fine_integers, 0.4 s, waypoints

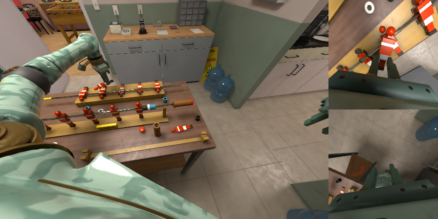R 507 -345 212, 18 -5 -98, -28 -96 0, 35. L 478 587 117, 0 2 -100, 30 95 2, 22. Base. Head 25 50. Camera 124 33 523, 58 27 -77, 43 -91 0
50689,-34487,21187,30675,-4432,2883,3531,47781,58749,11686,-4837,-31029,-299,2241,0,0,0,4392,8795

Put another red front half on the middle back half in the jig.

50707,-34474,21178,30681,-4437,2877,3531,48901,57922,11395,-100,-31371,-305,1369,-1,-12,-4,4373,8795
